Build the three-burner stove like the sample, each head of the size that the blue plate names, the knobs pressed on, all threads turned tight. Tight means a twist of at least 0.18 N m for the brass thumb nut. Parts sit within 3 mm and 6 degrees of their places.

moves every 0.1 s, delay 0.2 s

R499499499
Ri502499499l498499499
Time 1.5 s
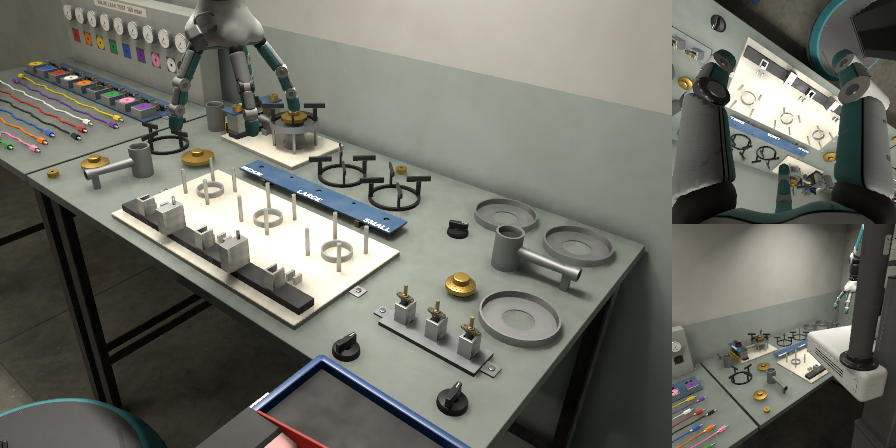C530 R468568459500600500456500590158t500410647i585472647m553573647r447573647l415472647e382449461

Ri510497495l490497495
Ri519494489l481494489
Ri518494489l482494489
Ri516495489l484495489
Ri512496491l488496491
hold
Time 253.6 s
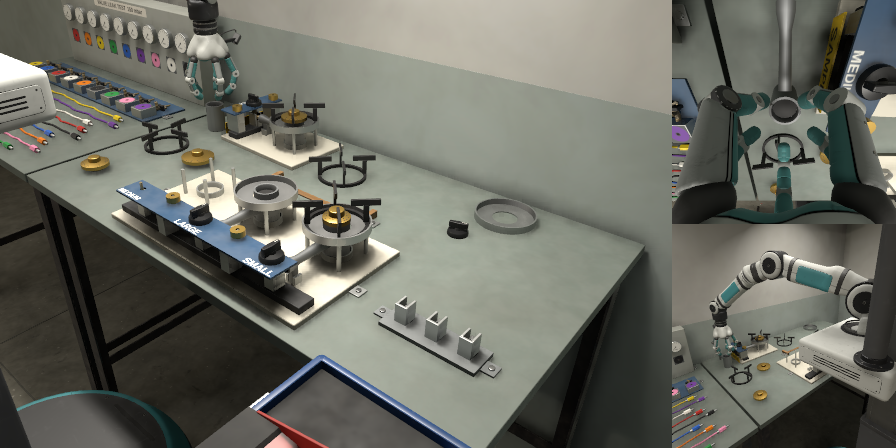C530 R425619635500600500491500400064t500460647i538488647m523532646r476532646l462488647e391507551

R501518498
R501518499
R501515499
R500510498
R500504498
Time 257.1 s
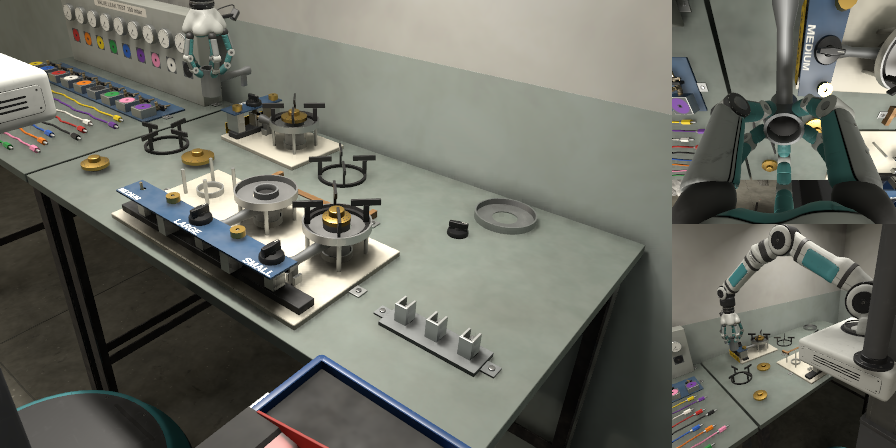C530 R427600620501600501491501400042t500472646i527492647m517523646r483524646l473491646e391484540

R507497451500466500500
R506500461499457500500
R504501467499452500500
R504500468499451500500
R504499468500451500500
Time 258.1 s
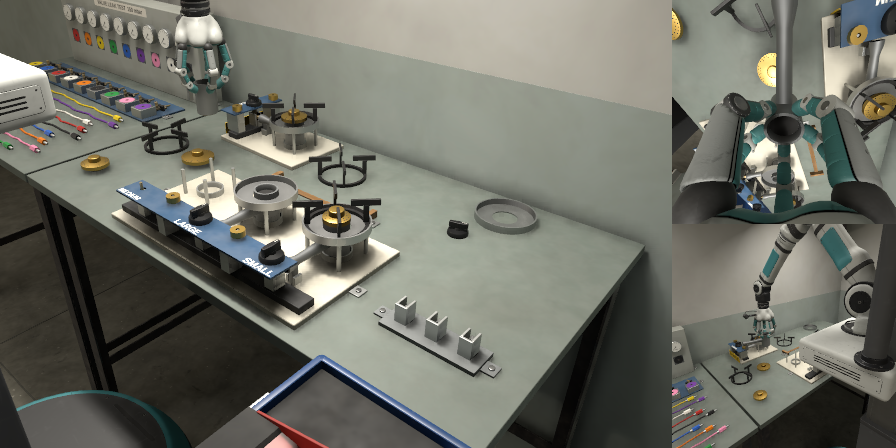C530 R433597576500600501596500472042t500472646i527491646m517523646r483524646l473491646e391462517

R504502469500452500500
R504503470500453500500
R503505471499454500500
R504506471500454500500
R504509468500454500500i476504488
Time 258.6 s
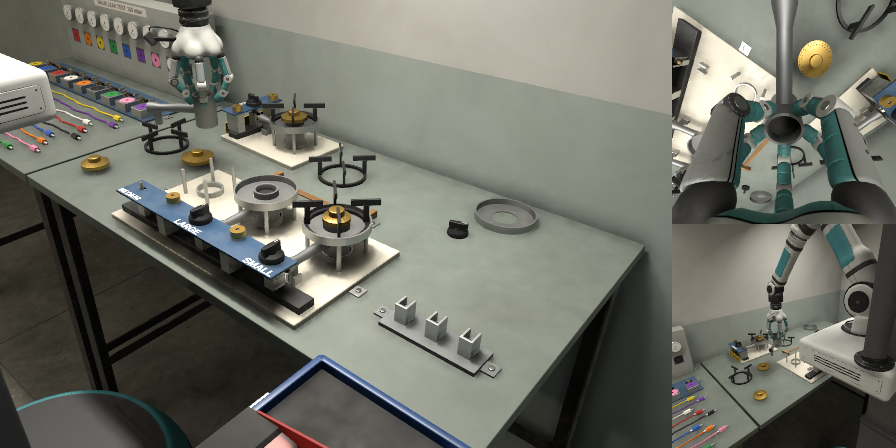C530 R435598560500600500582500557042t500472646i527491646m517523646r483524646l473491646e392458509

R505512465500455500500
R505522464499465500500
R505534464499480500500
R503536473500491500500
R501529485500497500500
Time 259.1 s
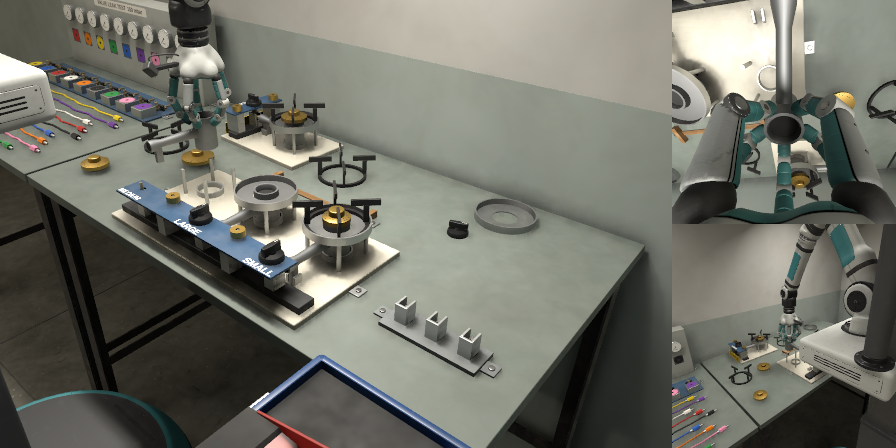C530 R438606543500600500517500599041t500472646i527491647m517523646r483524646l473491646e396458505

R500516494
R499505498
hold
Rt500517492r512481489
R500499499
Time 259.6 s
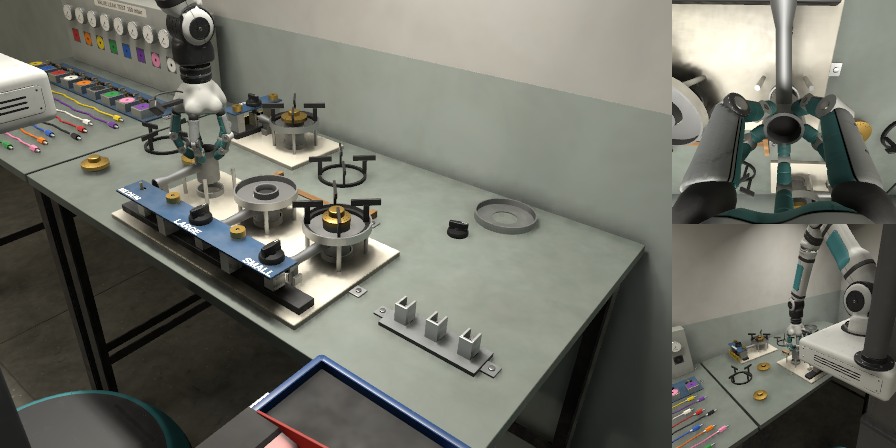C530 R439619536500600500509500600041t500471646i527491647m517523646r483524646l473491646e404464508

hold
hold
R500499500
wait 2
R500502499
R501505499499501501500
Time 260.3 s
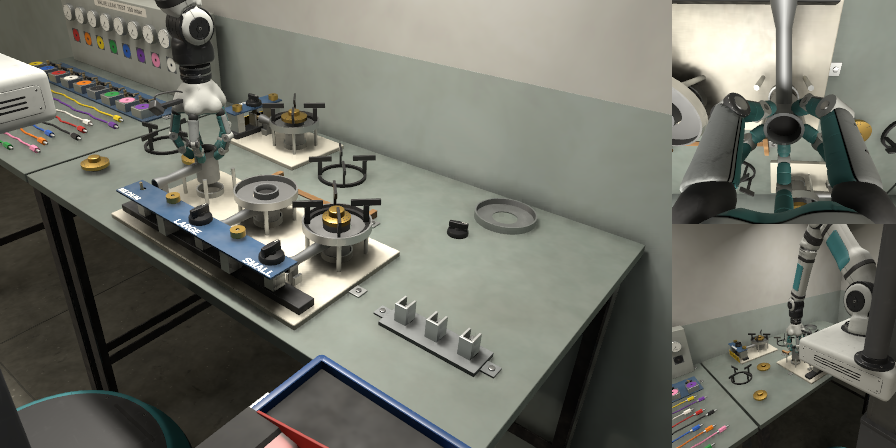C530 R439619536500600500509500600041t500472646i527491647m517523646r483524646l473491646e404464508

R501505499
R500504499499501500500
R500505499
R500507499
R500507499m487483489r512481490l522506489
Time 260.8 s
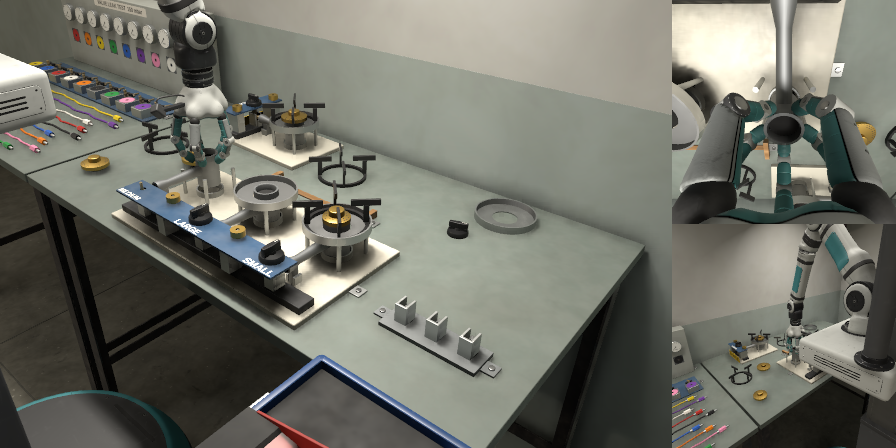C530 R439621536499600499510501599041t500472646i527491647m517523646r483524646l473491646e406466510

R499506499
R499506499
R500506499
R500503499
hold
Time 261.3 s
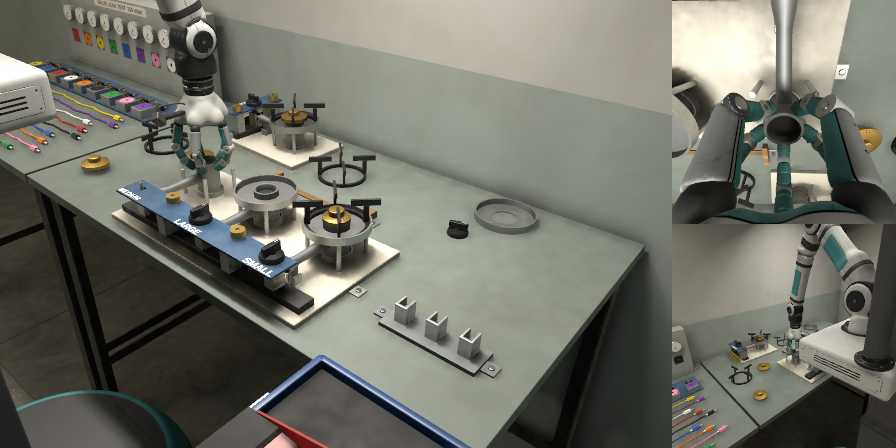C530 R439625536500600498510502599041t500471646i527491646m517523646r483523646l473491646e408469512

R499500499
hold
Rt500513495i482503492m491487493r509486493l517505493
Rt500504498i494501498m497496498r503495498l506502498
Rt500499500i501500500m500501500r500501500l499500500
hold
Rm500501500r499500500
Rt500499500i500500499r499500500l500500499
Rt500497500i502499500m501502500r498502500l498499500
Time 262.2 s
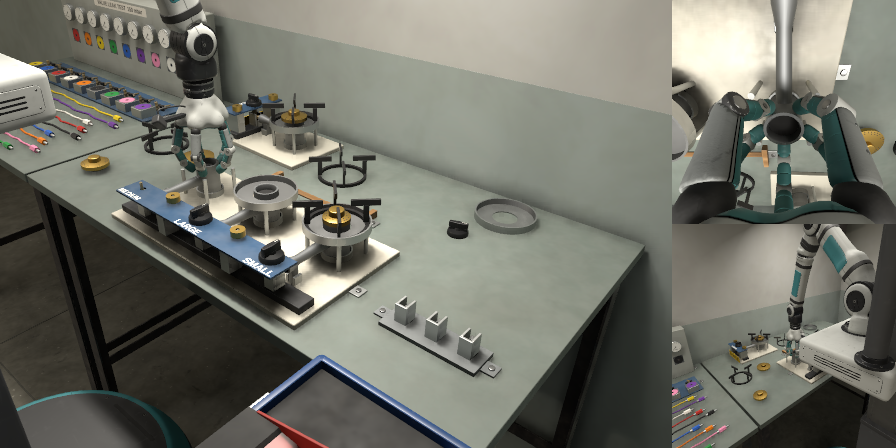C530 R439626536500600498510502599046t500469647i529490647m518525646r481525646l471490646e408470512

Rt500493500i507498500m504506500r496506500l493498500
Ri507498500m505507500l493498500
Rt500497500i505499500m503504501r498503500l495499500
Ri501500500l498500500
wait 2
R500491499l501500500
R500482500
